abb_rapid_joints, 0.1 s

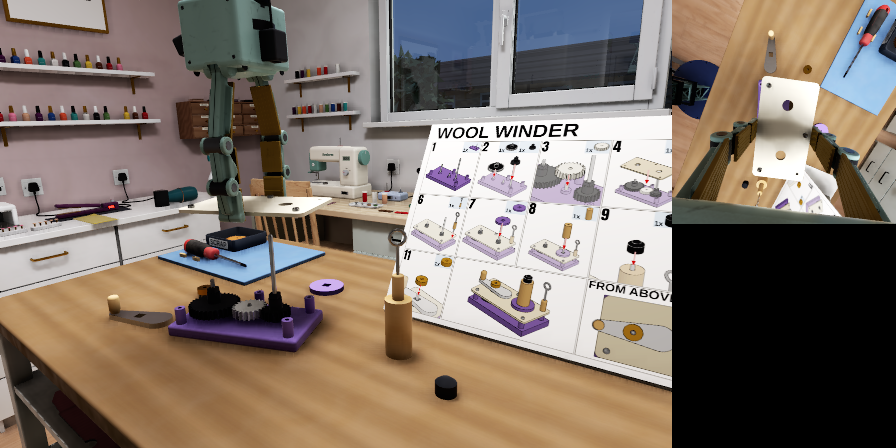R joints -9 28 120 -1 30 -88, 660 95 180, 3 -1 -100, 99 13 3, 99. Torso joints 160. Base. Camera 208 -296 270, 84 49 -22, 50 -87 -4
MoveAbsJ [-8.8,27.7,120.4,-1.1,30.5,-87.9], vmax, fine, tool0;
g_MoveTo 98.9;
Set_torso [160.5];
Set_base [0.0,0.0,0.0];

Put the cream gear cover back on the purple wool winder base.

MoveAbsJ [-9.4,27.4,123.0,-0.1,29.8,-91.7], vmax, fine, tool0;
g_MoveTo 95.3;
Set_base [-0.1,0.1,0.0];
